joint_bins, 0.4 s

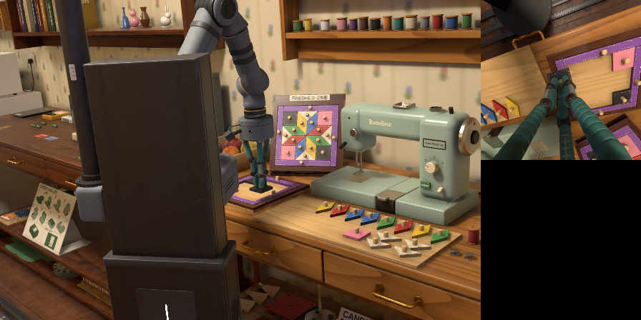R joints -32 64 32 128 -7 22 -30, 441 -73 832, -1 -1 -100, 12 99 -1, 10. Torso joints 735. Base. Camera -1140 -461 1376, 93 26 -28, 25 -97 -8

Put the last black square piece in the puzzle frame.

119 117 138 117 128 129 149 2 128 128 128 128
